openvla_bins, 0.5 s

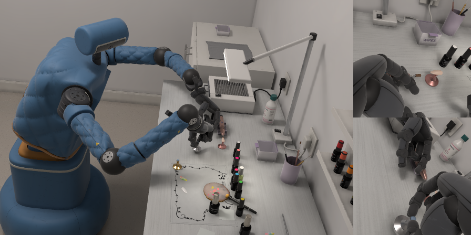R 83 102 1548, -6 82 57, 67 -39 64, 0, tips 17 34 107, 25 55 109, 6 44 69, -13 40 61. L 124 36 1648, -21 94 -27, -95 -26 -16, 16, tips 17 -24 123, 26 -69 125, 6 -44 75, -13 -40 67. Camera 941, 9 -84 -53

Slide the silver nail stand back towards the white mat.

121 145 118 128 128 128 1 128 128 128 128 127 127 128 128 127 128 129 127 128 128 128 128 128 128 41 128 128 128 128 128 128 128 128 128 128 128 128
